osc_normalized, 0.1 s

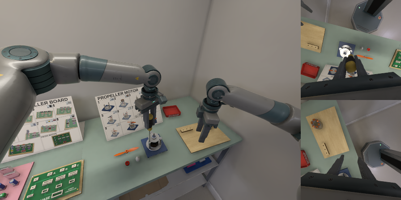R 468 -343 188, 0 0 -100, -94 35 0, 56. L 550 -102 229, -1 1 -100, -52 85 1, 29. Base. Camera 141 -20 667, 80 -17 -57, -20 -98 0

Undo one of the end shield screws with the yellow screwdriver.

[0.000, 0.000, 0.000, 0.000, 0.000, 0.000, 0.12, 0.005, 0.003, 0.000, 0.001, 0.002, 0.348, 0.71, 0.000, 0.000, 0.000]
